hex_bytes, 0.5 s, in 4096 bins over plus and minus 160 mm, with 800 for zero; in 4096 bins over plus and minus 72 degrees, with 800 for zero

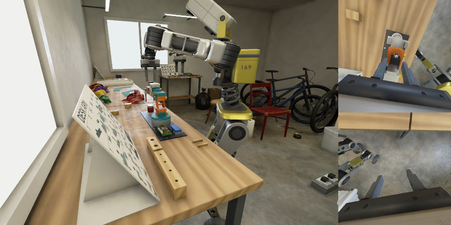R 85 86 1338, 0 100 0, -59 0 81, 64. L -116 113 996, -1 100 0, 92 0 39, 39. Base. Camera 352, 0 32 95, 100 1 0

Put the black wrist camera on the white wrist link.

8008008008008008006C039A62459E7FC7F8800485800800800
